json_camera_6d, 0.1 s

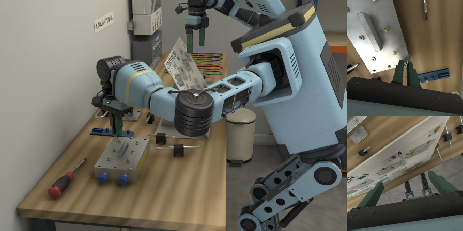R 87 -271 1415, 1 91 41, 43 -37 82, 110. L -182 50 1162, 1 91 41, -78 -25 58, 9. Base. Camera 1468, -1 -91 -41
{"right": {"position": [0.087, -0.271, 1.415], "rotation": [-0.902, -0.172, 0.396, 0.432, -0.373, 0.821], "gripper": 0.110}, "left": {"position": [-0.182, 0.050, 1.162], "rotation": [-0.630, 0.324, -0.706, -0.777, -0.252, 0.577], "gripper": 0.009}, "base": [0.000, 0.000, 0.000]}

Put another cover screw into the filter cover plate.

{"right": {"position": [0.087, -0.271, 1.415], "rotation": [-0.902, -0.172, 0.396, 0.432, -0.373, 0.822], "gripper": 0.110}, "left": {"position": [-0.182, 0.054, 1.165], "rotation": [-0.630, 0.323, -0.706, -0.777, -0.252, 0.577], "gripper": 0.000}, "base": [0.000, 0.000, 0.000]}
